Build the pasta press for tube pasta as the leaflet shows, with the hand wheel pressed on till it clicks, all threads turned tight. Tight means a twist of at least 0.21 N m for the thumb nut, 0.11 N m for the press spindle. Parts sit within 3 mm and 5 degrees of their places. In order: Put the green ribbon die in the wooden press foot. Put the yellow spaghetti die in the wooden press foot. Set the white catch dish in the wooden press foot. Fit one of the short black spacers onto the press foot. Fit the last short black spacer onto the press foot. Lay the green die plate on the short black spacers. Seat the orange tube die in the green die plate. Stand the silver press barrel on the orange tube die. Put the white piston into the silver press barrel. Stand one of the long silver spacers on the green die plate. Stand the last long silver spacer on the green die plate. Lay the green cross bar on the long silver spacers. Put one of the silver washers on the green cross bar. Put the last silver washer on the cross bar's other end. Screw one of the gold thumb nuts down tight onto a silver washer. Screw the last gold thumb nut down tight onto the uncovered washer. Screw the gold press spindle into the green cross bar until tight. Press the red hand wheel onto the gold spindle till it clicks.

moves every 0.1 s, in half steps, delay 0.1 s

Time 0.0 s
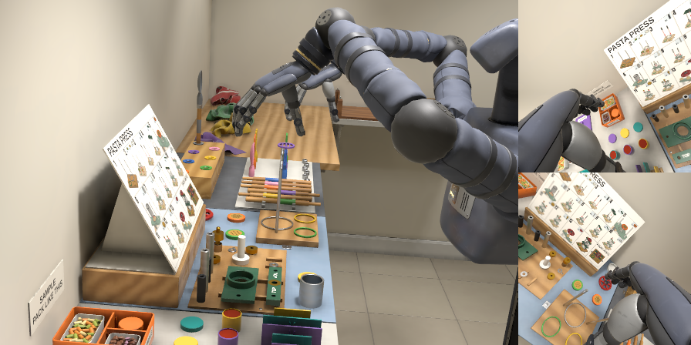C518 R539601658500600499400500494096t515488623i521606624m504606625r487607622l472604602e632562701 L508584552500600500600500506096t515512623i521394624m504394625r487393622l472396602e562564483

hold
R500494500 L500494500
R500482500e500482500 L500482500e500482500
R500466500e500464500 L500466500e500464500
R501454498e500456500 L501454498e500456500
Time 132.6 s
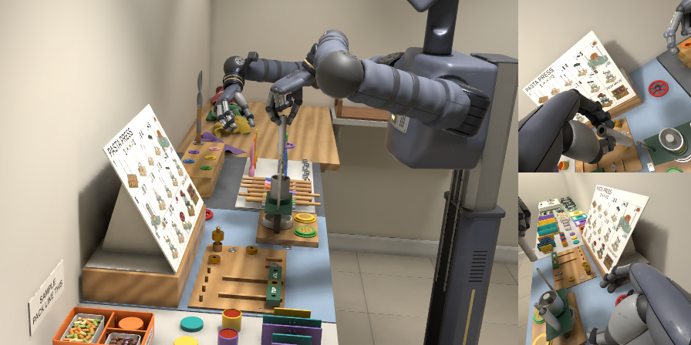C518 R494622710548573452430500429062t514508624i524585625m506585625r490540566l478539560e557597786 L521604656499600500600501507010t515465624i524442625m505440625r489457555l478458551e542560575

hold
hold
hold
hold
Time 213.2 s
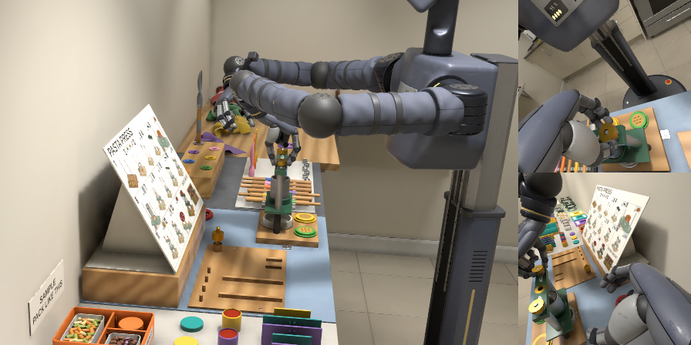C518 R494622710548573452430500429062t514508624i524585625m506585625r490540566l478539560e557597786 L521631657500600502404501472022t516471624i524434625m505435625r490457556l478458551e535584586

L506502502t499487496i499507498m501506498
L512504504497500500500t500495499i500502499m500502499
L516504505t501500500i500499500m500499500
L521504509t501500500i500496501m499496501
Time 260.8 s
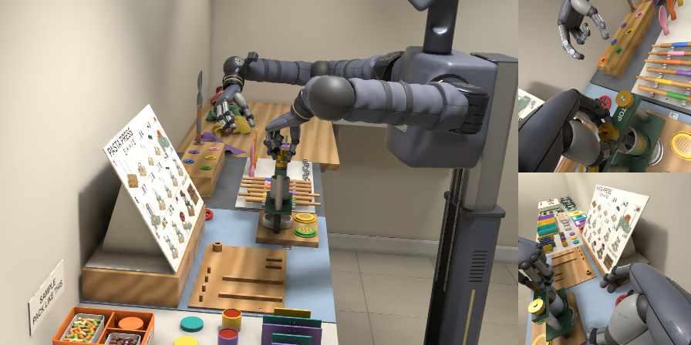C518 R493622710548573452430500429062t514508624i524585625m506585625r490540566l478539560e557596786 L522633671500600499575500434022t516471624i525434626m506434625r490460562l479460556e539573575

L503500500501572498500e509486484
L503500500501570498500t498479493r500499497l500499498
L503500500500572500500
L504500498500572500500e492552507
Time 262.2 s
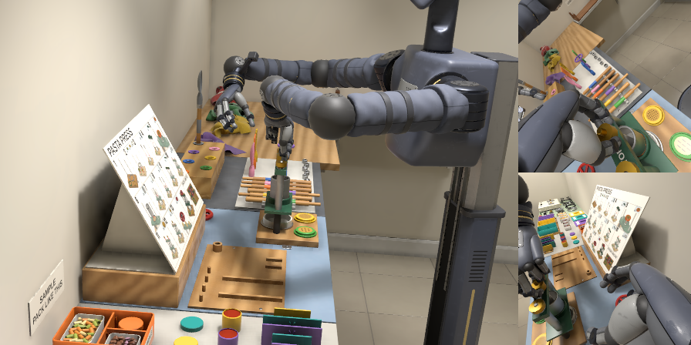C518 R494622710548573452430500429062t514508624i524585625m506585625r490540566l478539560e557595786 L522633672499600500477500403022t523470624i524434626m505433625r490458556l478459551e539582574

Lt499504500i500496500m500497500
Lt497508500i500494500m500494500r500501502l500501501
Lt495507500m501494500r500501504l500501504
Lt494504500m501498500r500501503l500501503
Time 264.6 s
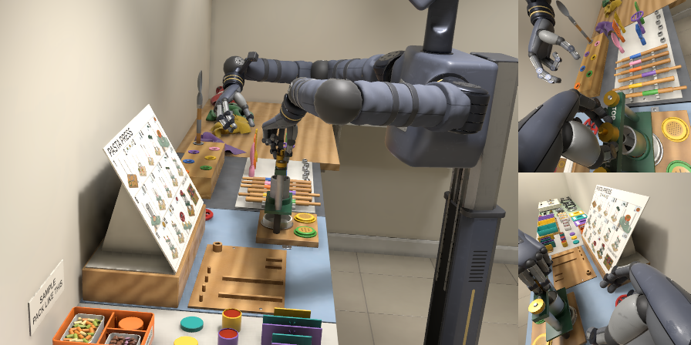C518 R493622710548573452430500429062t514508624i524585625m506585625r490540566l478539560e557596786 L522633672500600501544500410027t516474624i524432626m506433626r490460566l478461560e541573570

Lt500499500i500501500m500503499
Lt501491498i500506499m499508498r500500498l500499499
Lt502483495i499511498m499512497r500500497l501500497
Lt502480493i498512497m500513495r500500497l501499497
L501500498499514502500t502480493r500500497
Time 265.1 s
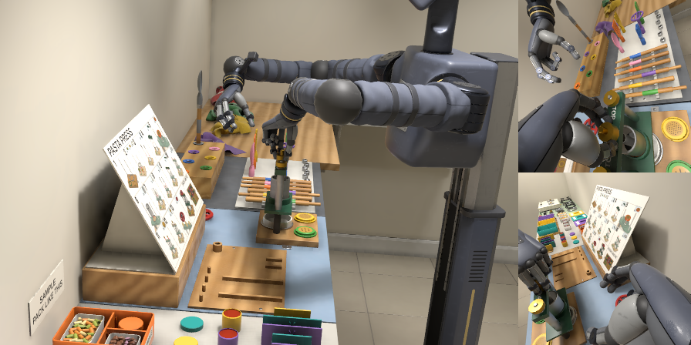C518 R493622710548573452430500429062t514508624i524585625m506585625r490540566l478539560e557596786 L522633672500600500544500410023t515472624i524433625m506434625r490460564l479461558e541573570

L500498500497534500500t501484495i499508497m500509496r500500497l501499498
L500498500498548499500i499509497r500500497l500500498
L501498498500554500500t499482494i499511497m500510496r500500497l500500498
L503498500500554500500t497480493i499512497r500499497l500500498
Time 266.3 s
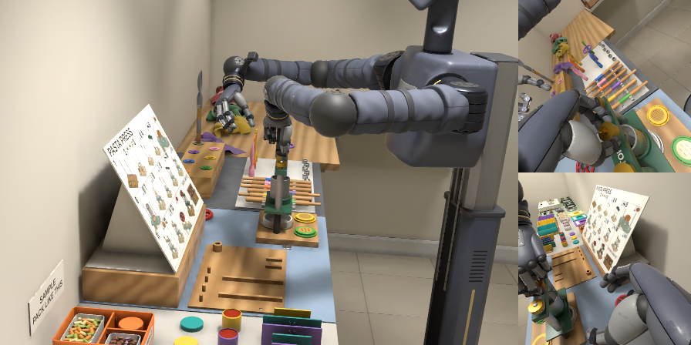C518 R493623710548573452430500429064t515507625i524586625m506587625r490540566l478539560e557596786 L522633672499600500489499401021t523470623i524433625m504436625r490458556l478458551e540580572

R482528481507512508500t500485499 Lt500502500i500498500m500498500
R479534479513520513500i500507499 L503494500t500503500i500497500m500497500
R477538475517524513500 L503482500t500504500i500497500m500497500
R475542473519528515500 L501468498m500498500
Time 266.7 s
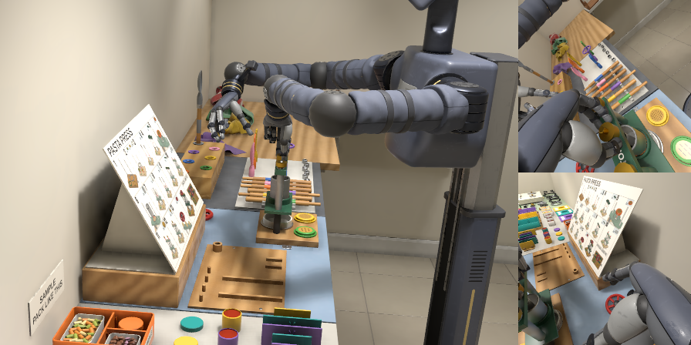C518 R488630706538579453422500437096t515491624i523601626m506603625r490540566l478539560e556597786 L522632671500600499489499401027t524473624i524430625m504432625r490459556l478459551e540580573

R472544474522528514500 L499460492500494500500i500500499
R471544472522528514500 L497456480500488500500t496503500i499500500m501497500r500501502l501501503
R472546471521528511500 L494462468500478500500t494503500r500500505
R473546472521528511500 L494474455500468500500t494503501i500499501m501497500r500501505l500500504e528468453
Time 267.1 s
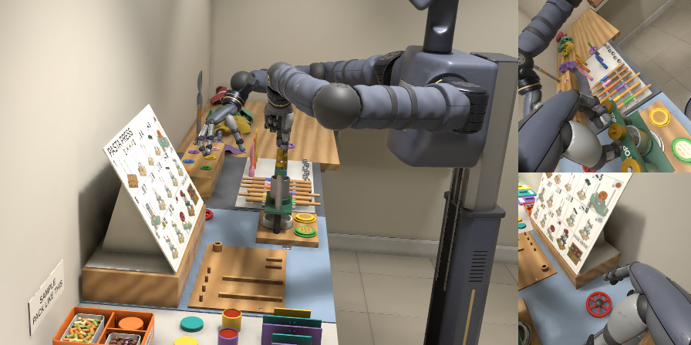C518 R482639701522588459412500452096t515490624i524602626m506603625r490540566l478539560e554597784 L522624670499600499493499400031t523476624i524429625m504431625r490459557l478459552e541576570

R473546472523528510500 L493484450500464500500t495502500m501499500l500501504e532470452
R473546472524528508500 L493488447500464500500t497501500r499499504l500500503e535476451
R472548474524528508500 L491494446500464500500t498500500m501500500r499499504
R473550477525528507500 L491498446501462498500l501500502
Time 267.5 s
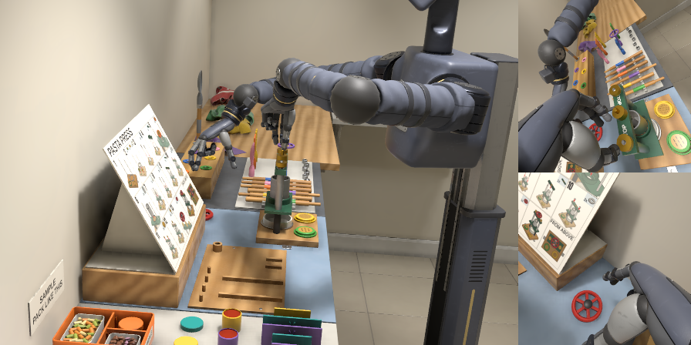C518 R475651694508596473403500474096t515490624i524602626m506603625r490540566l478539560e547600778 L520619657499600499522499403036t516479624i524428626m506428625r490460563l478460557e548570560

R474550478525528504500 L493502447501462498500r500500502
R475552476525528504500 L493502447500464500500
R479552479523528503500e461522435 L493502447497464500500l500501501
R483552482522526501500 L493504447498464499500
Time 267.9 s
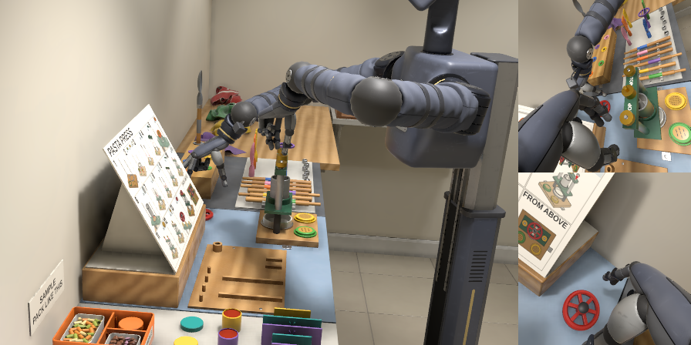C518 R469662690501600490400500495096t515490624i524602626m506603625r490540566l478539560e539606766 L518620645500600500549500413036t515478624i524428626m506428625r490459566l479460559e556568550

R487546487517518501500 L493506447500464500500
R493540492 L493508447500462500500
R498524499 L493508447500462500500
R500510503 L493508450500464500500e533496477
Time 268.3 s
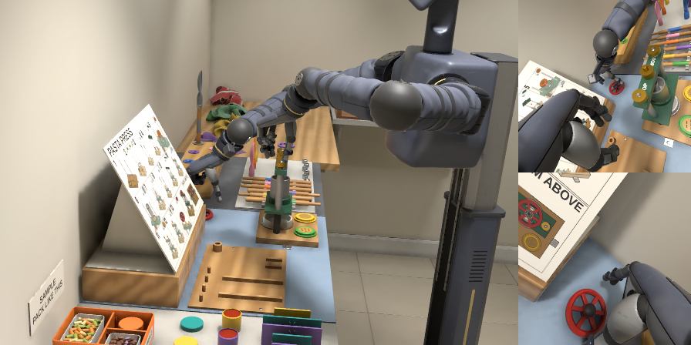C518 R467672688500600500400500506096t515490624i524602626m506603625r490540566l478539560e534611755 L516621633501600500572500430036t515478624i524428626m507428625r490459566l478461559e564568543

L493510450498464499500e529498479
L492512448497464500500e525508481
L493516447499464502500e524508485
R501502498 L493516447500462500500
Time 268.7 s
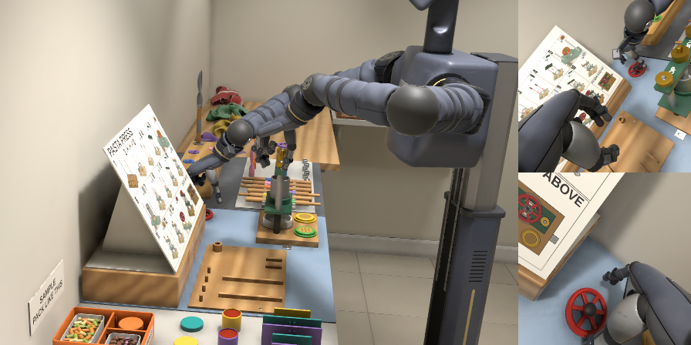C518 R467672688500600500400500506096t515490624i524602626m506603625r490540566l478539560e534611755 L515624622500600500588499453036t515478624i524428626m507428625r490459566l478461559e571568538

L493516450500462500500
L494522452500464500500
L494526455498466499500
L494530458498466499500
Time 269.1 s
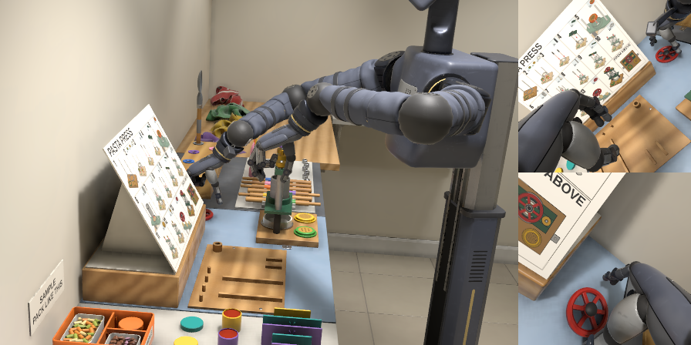C518 R467673688500600500400500506096t515490624i524602626m506603625r490540566l478539560e534612755 L513628611501600500598500480036t515478624i524428626m507428625r490459566l478461559e576571535

L496534469500476500500
L497534480
L497524490
L500510497
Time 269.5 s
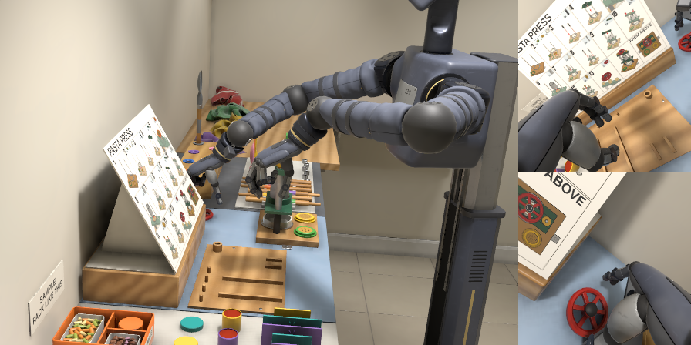C518 R467673688500600500400500506096t515490624i524602626m506603625r490540566l478539560e534612755 L513635605501600501600499494036t515478624i524428626m507428625r490459566l478461559e578575533

hold
hold
R500512500502502501500
R500526500
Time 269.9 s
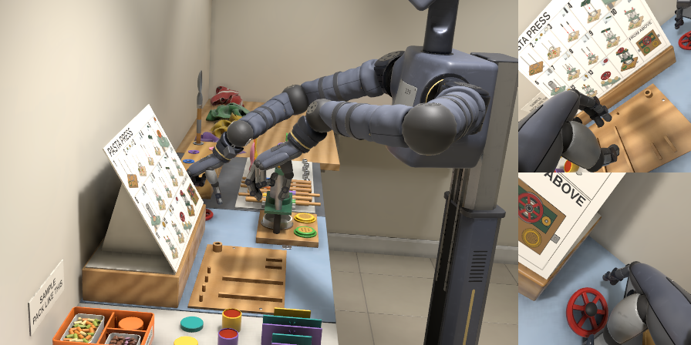C518 R467673688500600500400500506096t515490624i524602626m506603625r490540566l478539560e534612755 L513636604501600500600499494036t515478624i524428626m507428625r490459566l478461559e578575533

R502536501
R500540503
R502534501
R500522500
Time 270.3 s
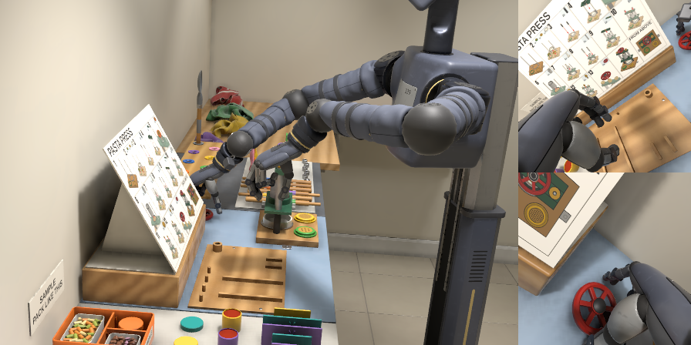C518 R467681688500600501400500507096t515490624i524602626m506603625r490540566l478539560e535615753 L513636604501600500600499493036t515478624i524428626m507428625r490459566l478461559e578575533

hold
R500502500
hold
R500500500
Rt500507501i500498500m500496500
Rm500495500
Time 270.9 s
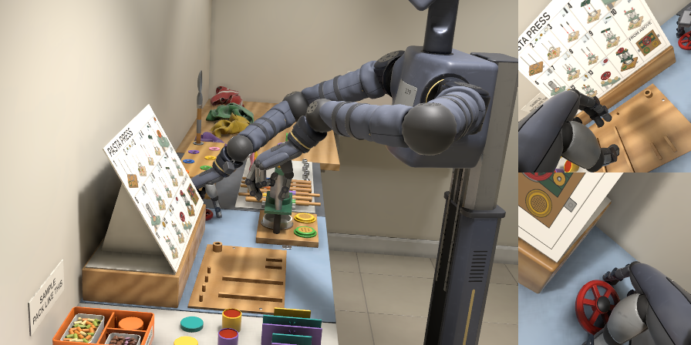C518 R467683688500600501400500507096t515491624i524602626m506603625r490540566l478539560e535616753 L513636605501600500600499493036t515478624i524428626m507428625r490459566l478461559e578575533

Rt500506500i500499499m500495500
Rt500504500i500504499m500495500
Rt500504500i500507498m500495500
Rt500505500m500495500
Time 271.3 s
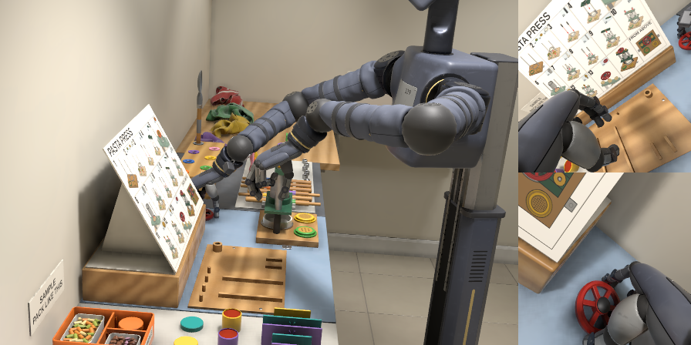C518 R467683688500600501400500507084t515499624i523598627m506596625r490540566l478539560e535616753 L513636604501600500600499493036t515478624i524428626m507428625r490459566l478461559e578575533

Rt500502500m500495500
Rt500504501i500501500m500498500
Rt500512501i500496501m500494500r500500498l501500498
Rt500521501i500492502m500491500r500500497
R500496500t500521500i500492502m500489500r500500497l501500497
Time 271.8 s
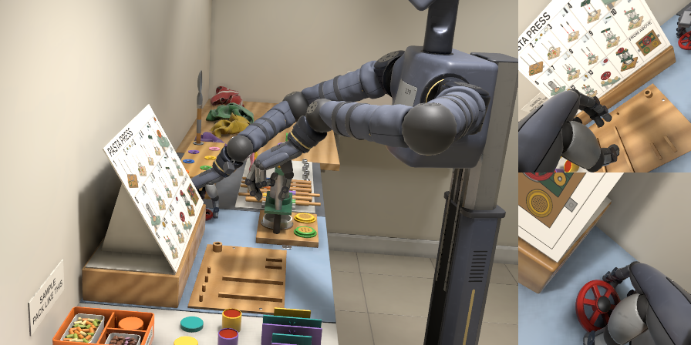C518 R467683688500600501400500507080t516502625i523599626m506595625r490540565l479539558e535616753 L513636604501600500600499493036t515478624i524428626m507428625r490459566l478461559e578575533

R500482500m500487499r500500497e495486504
R500462500m500486499r500500497l501500498e493478510
R502438501r500500497l500500498e493472515
R506418502r500500497l500500498e495466519
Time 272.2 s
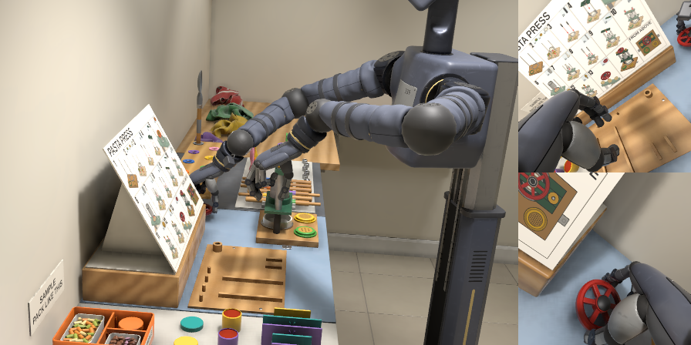C518 R467677688500600501400500507078t516504625i524597627m506595625r490540561l479540556e535614754 L513636605501600500600499493036t515478624i524428626m507428625r490459566l478461559e578575533

R516408505e498460526
R528406506r500501497l500501498
R542410504
R554416501
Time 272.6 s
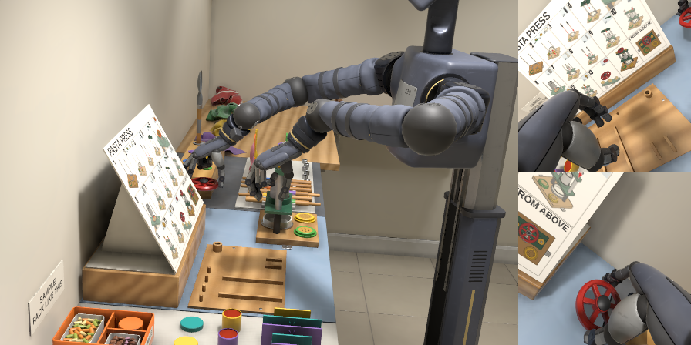C518 R471657689499600500400499507078t516504625i524597627m506595625r490541558l478540553e534606759 L513636604501600500600499493036t515478624i524428626m507428625r490459566l478461559e578575533

R565424494t499518499r500501499l500501498
R573428488e499470512
R576434483
R577440478r499501499
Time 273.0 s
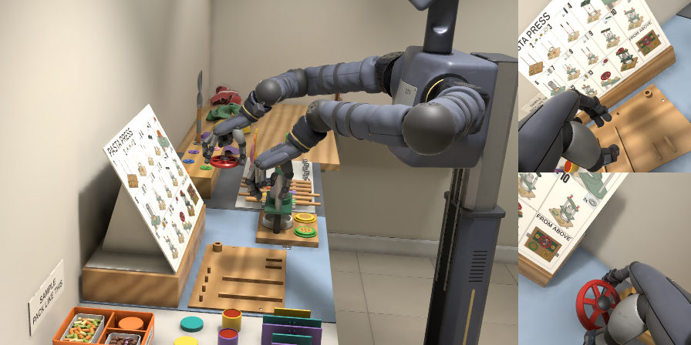C518 R486640687499600500400499507078t515503625i524597627m506595625r490542557l478541551e535600763 L513636605501600500600499493036t515478624i524428626m507428625r490459566l478461559e578575533

R579444472
R580446468
R581448464e471464465
R582454459e466438459
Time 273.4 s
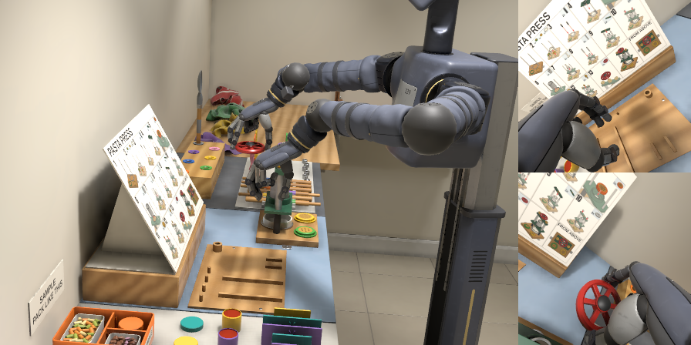C518 R504628682499600500400499507078t515503625i524597627m506595625r490542556l478541551e532596760 L513636605501600500600499493036t515478624i524428626m507428625r490459566l478461559e578575533

R577462458e467422454
R572472459e472420451 Le500496500
R552490469e480438460
R529506482e490462477
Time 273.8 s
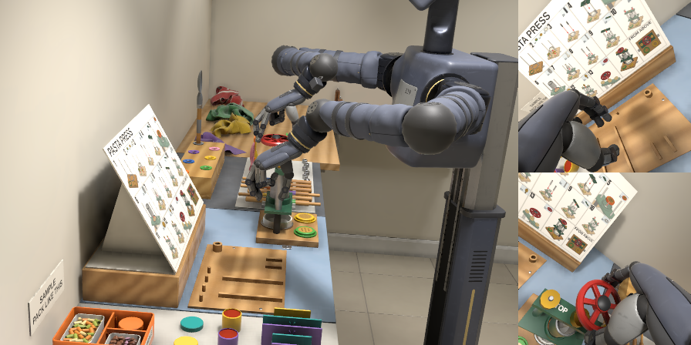C518 R520621673499600501400499507078t515503625i524597627m506595625r490542556l478541551e525581751 L513636604501600500600499493036t515478624i524428626m507428625r490459566l478461559e578575533

R513508493e496484489
Re498494499
R500502500
hold
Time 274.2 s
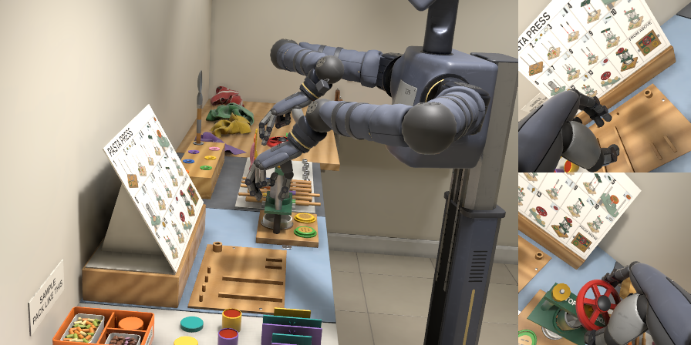C518 R522622672500600501400500507078t515503625i524597627m506595625r490542556l478541551e524576747 L513636605501600500600499493036t515478624i524428626m507428625r490459566l478461559e578575533

hold
hold
R503500500497500500500t502530498i499489502m500481498r500501500l500500501
R504502501t503541494i498483502m500475497e502490504
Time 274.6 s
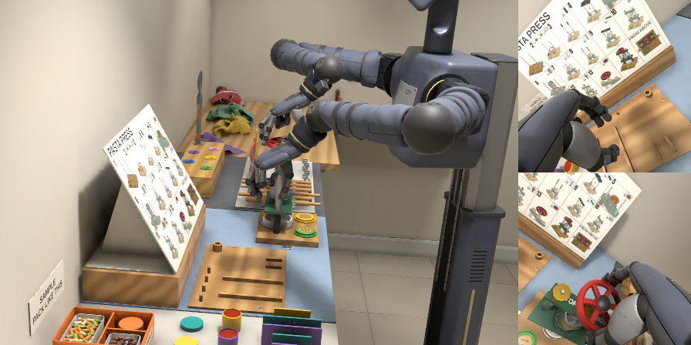C518 R522622672500600500400500507078t515503625i524597627m506595625r490542556l478541551e524576747 L513636604501600500600499493036t515478624i524428626m507428625r490459566l478461559e578575533

R504508501499500502500t503542493i498483502e502480501
R503514500t502543492i498483501m500475496l501500500e500486500
R501516498e499496502
R500516500m501474496e500492500
